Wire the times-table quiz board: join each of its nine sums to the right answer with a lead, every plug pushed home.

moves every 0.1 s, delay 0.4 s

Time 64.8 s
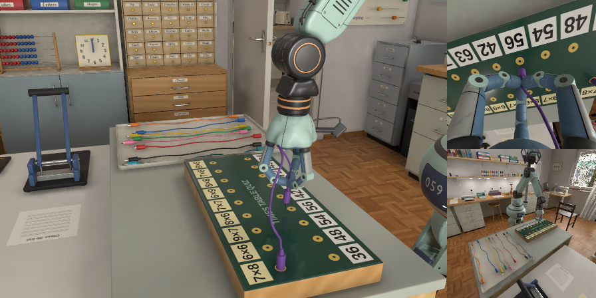C522 R535586411500600500451500413001t500491633i508504632m494503633e591458427

R510494503
R509498503
R505503502500500499500
R501504500
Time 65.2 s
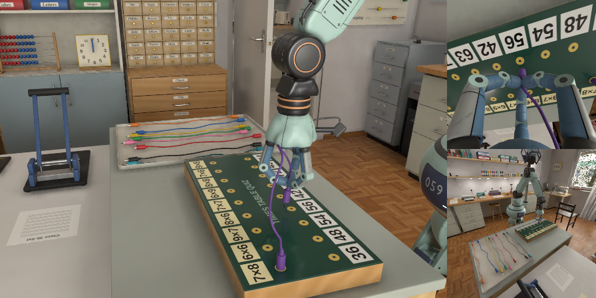C522 R535586412500600500451500413001t500491633i508504632m494503633e591458427

hold
hold
hold
hold
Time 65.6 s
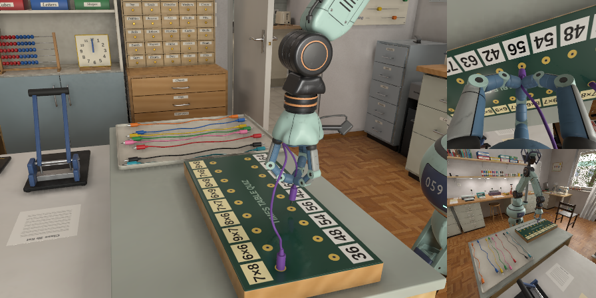C522 R538586413500600500451500413001t500491633i508504632m494503633e593456428

hold
R501500500
R501501500
R501502500
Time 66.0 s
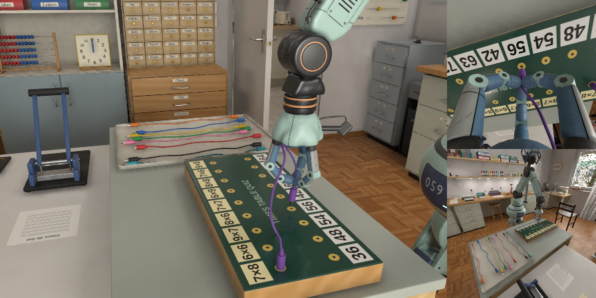C522 R538586412500600500451500413001t500491633i508504632m494503633e592456428

R500503500
R500504500
R500504500
R500503500
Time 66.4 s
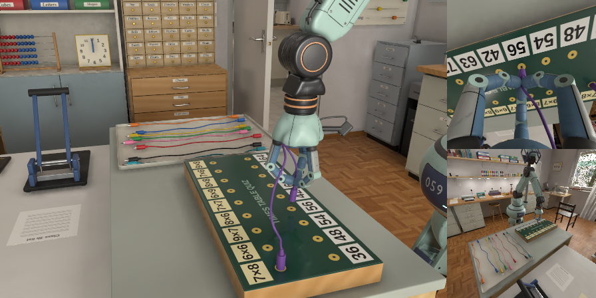C522 R538586413500600500451500413001t500491633i508504632m494503633e592456428

R500502500
R499502500
hold
R500501500
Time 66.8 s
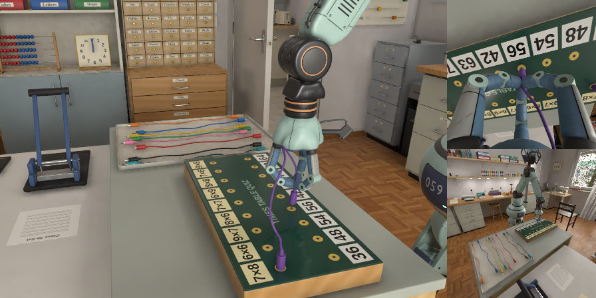C522 R538588413500600500451500413001t500491633i508504632m494503633e591457427

hold
hold
hold
hold
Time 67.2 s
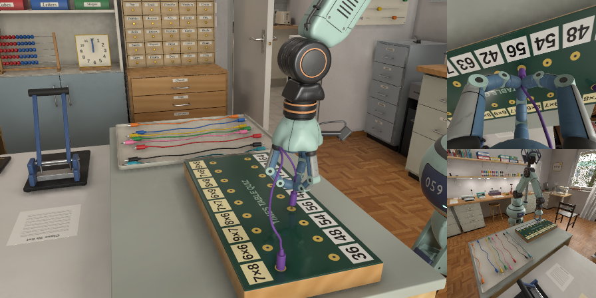C522 R538589413500600500451500413001t500491633i508504632m494503633e591457427

R499501500
R498502499
hold
hold
hold
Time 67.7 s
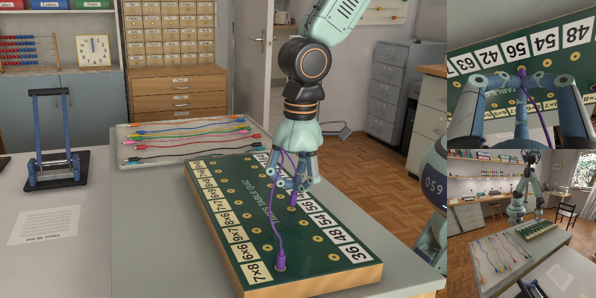C522 R538589413500600500451500413001t500491633i508504632m494503632e591457427

hold
Rt500499500
Ri501501500m498501500
Rt500498500i502502500m496502500
R500501500t500498500m496503500
R500501500t500498500i502501500m496503500
